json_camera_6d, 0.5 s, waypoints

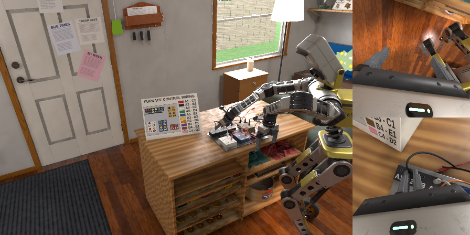R 295 71 1876, -48 54 70, 59 -39 71, 11. L 509 148 1468, 4 89 45, 88 -25 40, 110. Base. Camera 990, -5 -89 -45
{"right": {"position": [0.295, 0.071, 1.876], "rotation": [-0.648, -0.750, 0.132, 0.593, -0.388, 0.706], "gripper": 0.011}, "left": {"position": [0.509, 0.148, 1.468], "rotation": [-0.465, -0.380, 0.799, 0.884, -0.245, 0.398], "gripper": 0.110}, "base": [0.000, 0.000, 0.000]}

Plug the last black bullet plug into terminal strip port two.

{"right": {"position": [0.296, 0.089, 1.885], "rotation": [-0.649, -0.748, 0.136, 0.595, -0.388, 0.704], "gripper": 0.000}, "left": {"position": [0.508, 0.149, 1.468], "rotation": [-0.465, -0.379, 0.800, 0.884, -0.246, 0.398], "gripper": 0.110}, "base": [0.000, 0.000, 0.000]}
